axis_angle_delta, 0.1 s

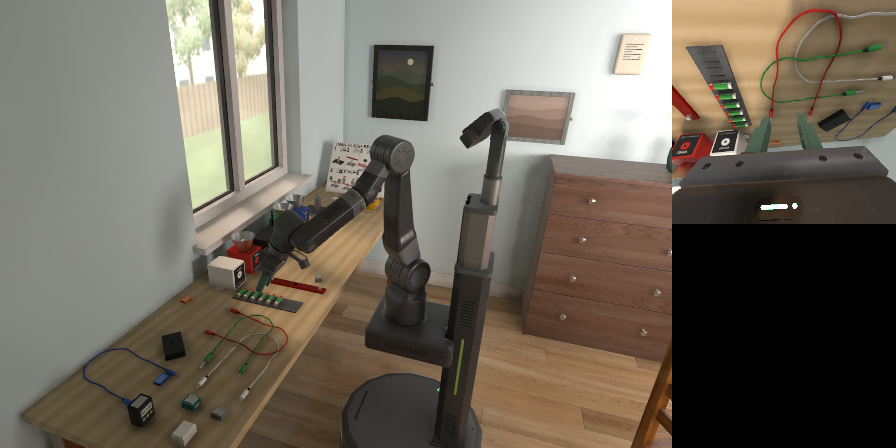R 439 320 153, 41 9 -91, -7 100 7, 38. Base. Camera -185 1348 870, 32 -86 -40, -93 -36 1

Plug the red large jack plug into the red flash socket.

position: 4.8 -1.1 -2.4; rotation: 0.00 0.20 -0.98 5.9
base: 0.0 0.0 0.0
